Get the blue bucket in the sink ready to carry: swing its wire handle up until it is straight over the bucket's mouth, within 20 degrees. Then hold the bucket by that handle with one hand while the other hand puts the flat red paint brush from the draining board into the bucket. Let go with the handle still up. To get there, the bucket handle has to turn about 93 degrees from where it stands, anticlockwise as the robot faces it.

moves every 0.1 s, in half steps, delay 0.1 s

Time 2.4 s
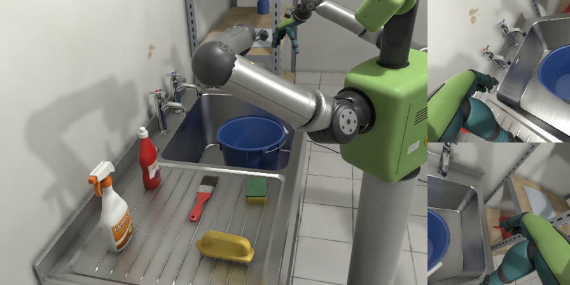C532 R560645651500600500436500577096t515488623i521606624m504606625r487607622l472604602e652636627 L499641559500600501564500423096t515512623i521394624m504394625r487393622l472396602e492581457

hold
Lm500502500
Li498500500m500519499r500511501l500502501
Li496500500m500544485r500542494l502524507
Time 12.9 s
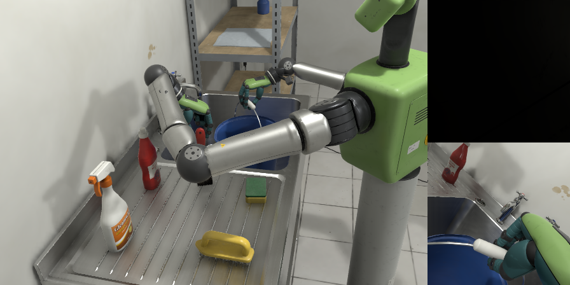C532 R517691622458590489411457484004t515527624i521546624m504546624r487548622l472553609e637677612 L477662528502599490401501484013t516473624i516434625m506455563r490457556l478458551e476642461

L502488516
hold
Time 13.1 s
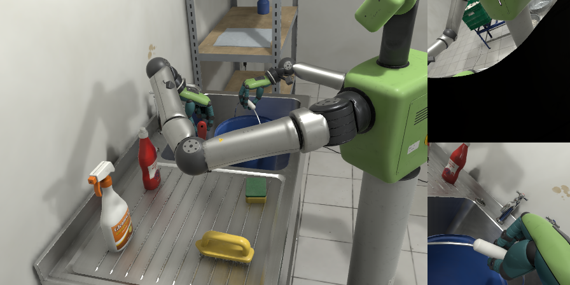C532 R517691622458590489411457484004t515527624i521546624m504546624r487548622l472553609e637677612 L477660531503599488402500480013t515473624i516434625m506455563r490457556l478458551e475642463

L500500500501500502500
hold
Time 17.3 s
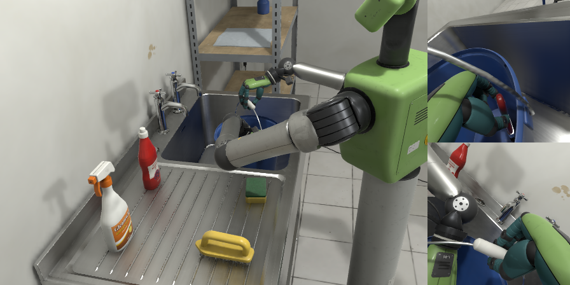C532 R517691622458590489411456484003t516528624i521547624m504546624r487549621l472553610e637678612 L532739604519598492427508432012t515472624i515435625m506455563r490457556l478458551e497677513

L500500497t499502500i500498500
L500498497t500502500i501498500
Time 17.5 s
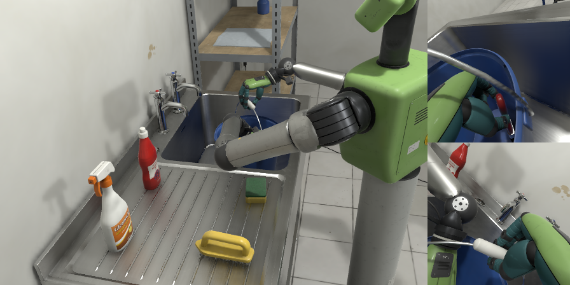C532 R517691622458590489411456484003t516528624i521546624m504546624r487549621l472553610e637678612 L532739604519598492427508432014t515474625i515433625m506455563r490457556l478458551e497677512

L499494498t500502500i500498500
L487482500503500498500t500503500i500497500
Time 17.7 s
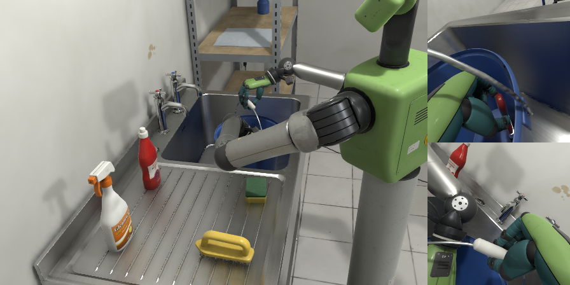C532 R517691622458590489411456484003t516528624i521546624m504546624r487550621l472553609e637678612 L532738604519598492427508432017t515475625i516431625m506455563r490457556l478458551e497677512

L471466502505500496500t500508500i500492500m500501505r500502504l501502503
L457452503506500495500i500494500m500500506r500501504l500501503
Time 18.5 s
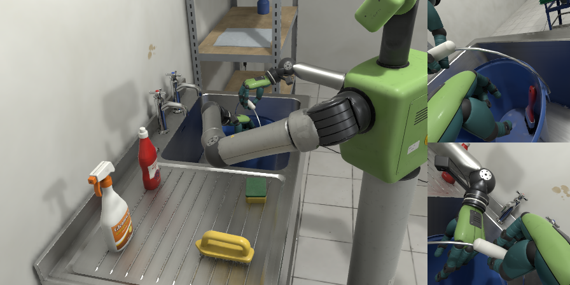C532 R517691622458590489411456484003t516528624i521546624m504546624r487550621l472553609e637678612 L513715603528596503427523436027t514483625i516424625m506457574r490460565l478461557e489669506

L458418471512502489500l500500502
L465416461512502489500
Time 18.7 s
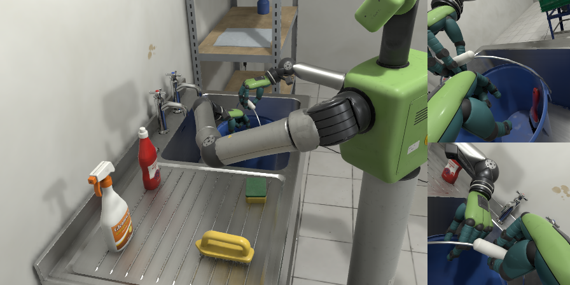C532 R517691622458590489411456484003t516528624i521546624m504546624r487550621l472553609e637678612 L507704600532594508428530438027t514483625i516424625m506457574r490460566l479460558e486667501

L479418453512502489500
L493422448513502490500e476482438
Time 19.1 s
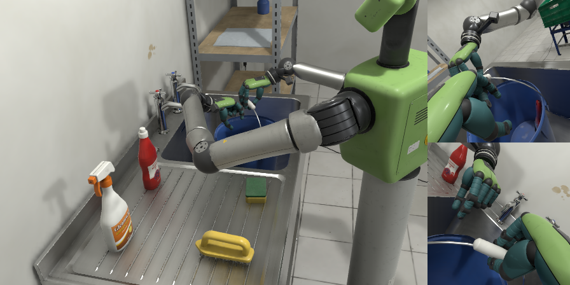C532 R517691622458590489411456484003t516528624i521546624m504546624r487550621l472553609e637678612 L505688591538591516429540442027t514483625i516424625m506457574r490460566l478460560e481663489

L506464471505500494500
L502482486
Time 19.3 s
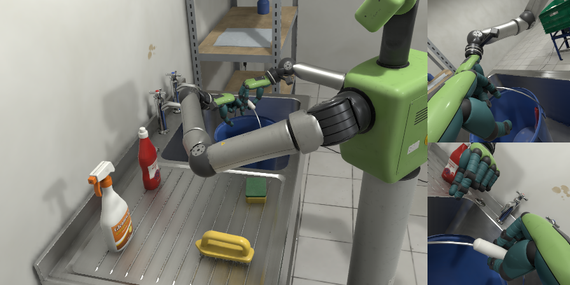C532 R517691622458590489411456484003t516528624i521546624m504546624r487550621l472553609e637678612 L506683586540590518430543443027t514483625i516424625m506457574r490460566l478460560e480662484

hold
L500500500
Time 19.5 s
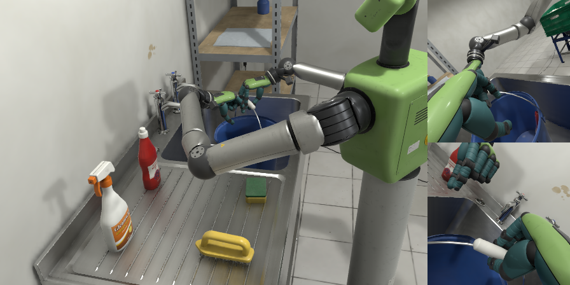C532 R517691622458590489411456484003t516528624i521546624m504546624r487550621l472553609e637678612 L506682585541589519431544443027t514483625i516424625m506457574r490460566l478460560e480662484

hold
Rt501506499i499496498l501500500
Rt500502500i500499500
R503500500t500499500i500501500m500501500l500501500
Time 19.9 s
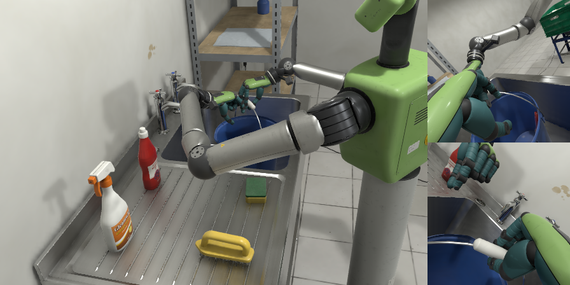C532 R517691622458590489411456484004t516527624i521546624m504546624r487550621l472553610e637678612 L506682585541589519431544443027t514483625i516424625m506457574r490460566l478460560e480662484

Rt500499500m500502500r500502500l500501500
R503500500t500498499i500501500m500503500r500503500l500502500
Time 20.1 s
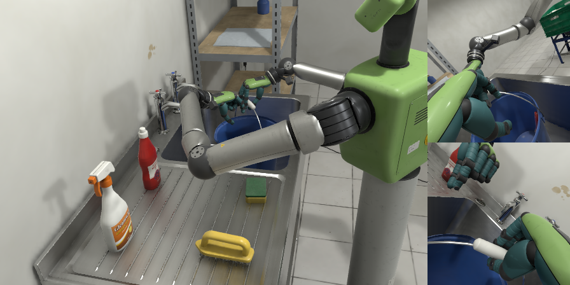C532 R517691622458590489411456484006t516526624i521547624m504547624r487550621l472554610e637678612 L506682585541589518431544443027t514483625i516424625m506457574r490460566l478460560e480662484

R503502500t500498500i500503501m500503500r500503500l500503500
R506502501t500495500i500508501m500507501r500507500l501506500
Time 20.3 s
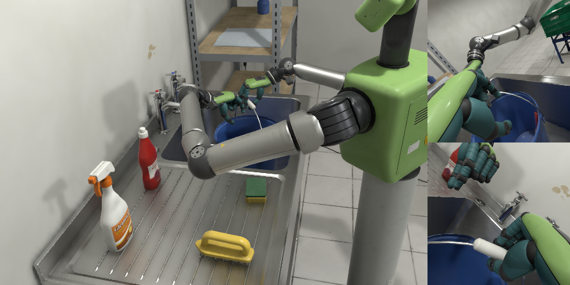C532 R518691622458590489411456484008t516525624i522548624m504549624r487552621l472555610e638678612 L506682585541589519431544443027t514483625i516424625m506457574r490460566l478460560e480662484

R506502501t500491501i500517501m500514501r500513500l500516500
R506500501t500487500i500524500m500518501r500517500l500515500
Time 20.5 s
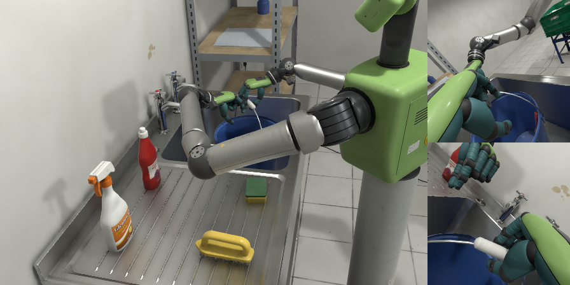C532 R518691622458590489411456484019t515521624i521555625m504555625r487559621l472562610e638678612 L506682585541589519431544443027t514483625i516424625m506457574r490460566l478460560e480662484

R510486503t500484500i500525500m500519500r500518501l500519500
R518470504t500483500i500521500m500518501r500520501l499518500
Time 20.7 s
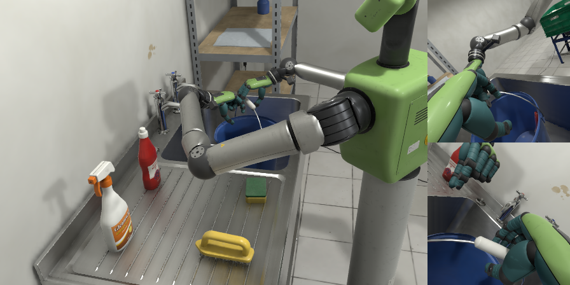C532 R519690622458590489411456484043t515512624i522572625m504568625r487571621l472573610e639677613 L506682585541589519431544443027t514483625i516424625m506457574r490460566l478460560e480662484

R525458506i500514500m500515500r500516500l500515499
R533452508t500495500m500513500
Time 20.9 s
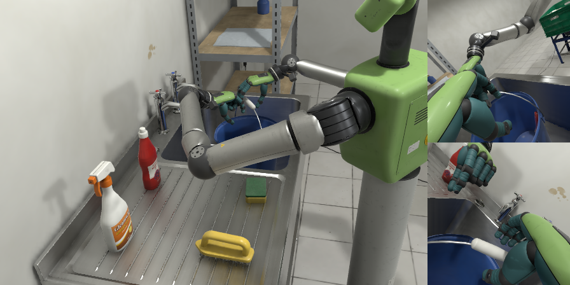C532 R522686623458590489411456484064t515502624i522583625m504579625r487583622l471586610e641676614 L506682585541589519431544443027t514483625i516424625m506457574r490460566l478460560e480662484

R546450511t500501500
R558454511t500504500
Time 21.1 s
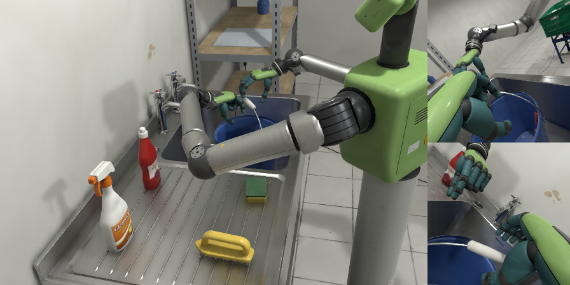C532 R527680624458590490411456484070t515501624i522586625m504585625r487586622l472588609e645674616 L506682585541589519431544443027t514483625i516424625m506457574r490460566l478460560e480662484

R564458512t500505500m500501500
R561462511t500505500
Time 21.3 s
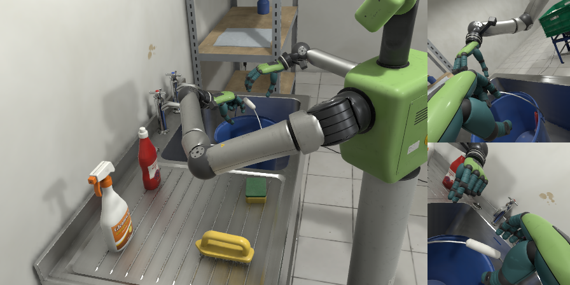C532 R534675625458590490411456484067t515504624i522586625m504586625r487586622l472588609e651672617 L506682585541589519431544443027t514483625i516424625m506457574r490460566l478460560e480662484

R547472509e542482509
R532482506
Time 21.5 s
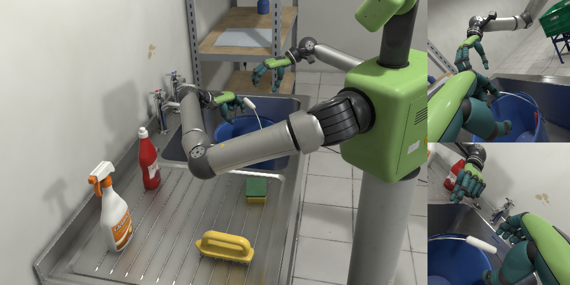C532 R539672626458590490411456484065t516507624i522586625m504586625r487586622l472588609e656671618 L506682585541589519431544443027t514483625i516424625m506457574r490460566l478460560e480662484

R515492504
hold
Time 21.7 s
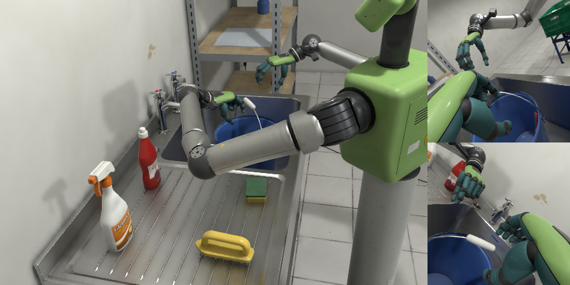C532 R541671627458590490411456484064t516507624i522586625m504586625r487586622l472588609e658670618 L506682585541589519431544443027t514483625i516424625m506457574r490460566l478460560e480662484

R500500500
hold
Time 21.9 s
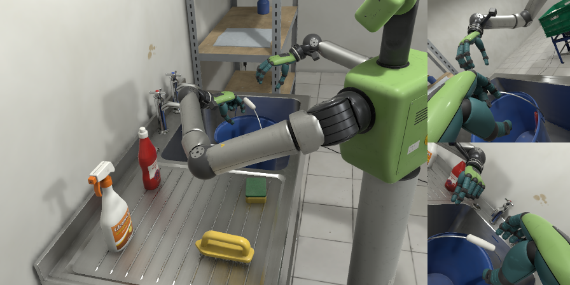C532 R541671626458590489411457484064t516507624i522586625m504586625r487586622l472588609e658670618 L506682585541589519431544443027t514483625i516424625m506457574r490460566l478460560e480662484

hold
hold
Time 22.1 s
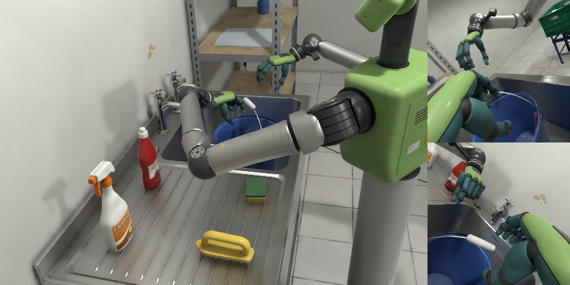C532 R542671626458590489411457484064t516507624i522586625m504586625r487586622l472588609e658670618 L506682585541589519431544443027t514483625i516424625m506457574r490460566l478460560e480662484

hold
hold
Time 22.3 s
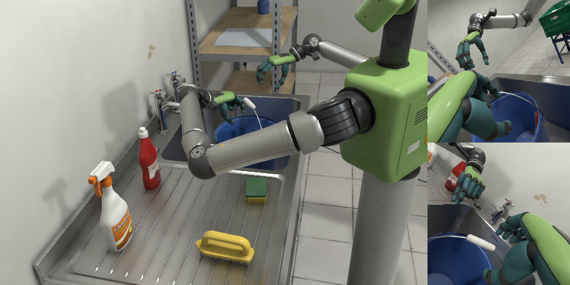C532 R542671626458590489411457484064t516507624i522586625m504586625r487586622l472588609e658670618 L506682585541589519431544443027t514483625i516424625m506457574r490460566l478460560e480662484

hold
hold
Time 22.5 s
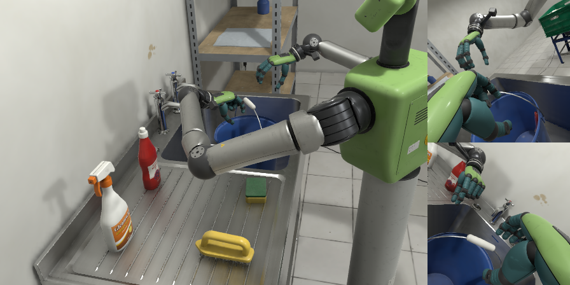C532 R542671627458590489411457484064t516507624i522586625m504586625r487586622l472588609e658670618 L506682585541589519431544443027t514483625i516424625m506457574r490460566l478460560e480662484

done
